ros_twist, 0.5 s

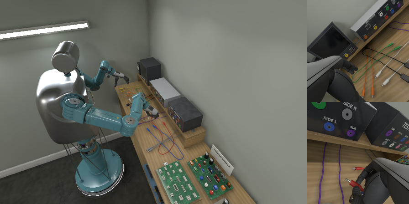R 540 -161 871, 0 18 -98, 71 -69 -12, 0, tips 17 35 106, 19 54 108, 7 44 63. L 415 240 986, 0 0 -100, -100 0 0, 96, tips 15 12 123, 21 -106 124, 4 -106 125. Base. Camera 220 -1002 1743, 29 73 -62, 92 -40 -4

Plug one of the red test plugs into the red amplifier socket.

right_twist: {linear: {x: -0.004, y: -0.073, z: 0.055}, angular: {x: 0.09, y: 0.05, z: -0.31}}
right_gripper: {position: 0.000}
right_thumb: {thumb_x: 0.000, thumb_y: 0.000, thumb_z: 0.000}
right_index: {index_x: 0.000, index_y: 0.000, index_z: 0.000}
right_middle: {middle_x: 0.000, middle_y: 0.000, middle_z: 0.000}
left_twist: {linear: {x: 0.000, y: 0.000, z: 0.000}, angular: {x: 0.00, y: 0.00, z: 0.00}}
left_gripper: {position: 0.096}
left_thumb: {thumb_x: 0.000, thumb_y: 0.000, thumb_z: 0.000}
left_index: {index_x: 0.000, index_y: 0.000, index_z: 0.000}
left_middle: {middle_x: 0.000, middle_y: 0.000, middle_z: 0.000}
cmd_vel: {linear: {x: 0.000, y: 0.000}, angular: {z: 0.000}}
